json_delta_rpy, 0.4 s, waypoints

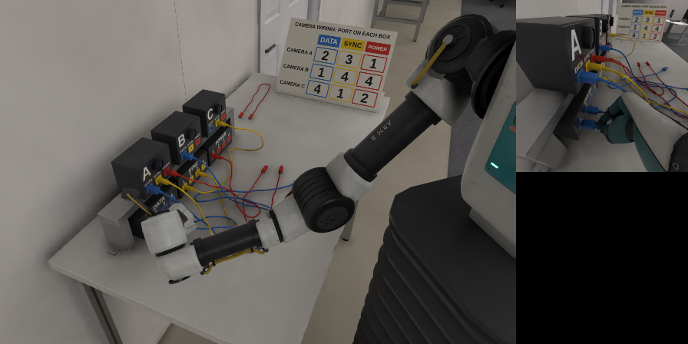R 525 -444 31, 38 -41 -83, -74 -67 -1, 0, tips 9 50 121, 17 47 124, 6 45 63, -10 43 56, -22 42 51. Base. Camera 511 248 722, -25 -75 -62, -95 32 1

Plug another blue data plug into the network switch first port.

{"arm": {"position": {"x": 5.0, "y": -2.0, "z": 3.3}, "rotation": {"roll": -0.3, "pitch": -0.5, "yaw": 0.3}, "grip": 0.01, "thumb": {"thumb_x": 11.7, "thumb_y": 30.9, "thumb_z": -20.2}, "index": {"index_x": 8.8, "index_y": -35.9, "index_z": -24.8}, "middle": {"middle_x": 0.0, "middle_y": -0.1, "middle_z": -0.8}, "ring": {"ring_x": -0.5, "ring_y": -1.1, "ring_z": 0.6}, "little": {"little_x": 0.8, "little_y": -0.9, "little_z": 0.8}}, "base": {"forward": 0.2, "left": -0.1, "turn_left": 0.0}}
